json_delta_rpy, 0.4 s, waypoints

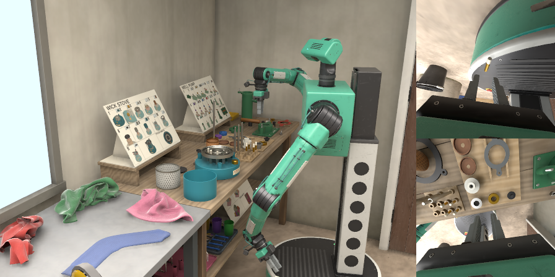R 363 -332 989, -1 1 -100, -29 -96 -1, 22. L 230 157 328, -63 23 -74, -34 -94 0, 28. Base. Camera 256 2037 1570, 16 -94 -30, -99 -17 0

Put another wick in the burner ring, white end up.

{"right": {"position": {"x": 0.1, "y": 0.2, "z": 0.0}}, "left": {"position": {"x": 7.0, "y": -1.3, "z": -8.9}, "rotation": {"roll": -0.1, "pitch": -0.5, "yaw": -0.1}}, "base": {"forward": 0.1, "left": 0.0, "turn_left": 0.0}}
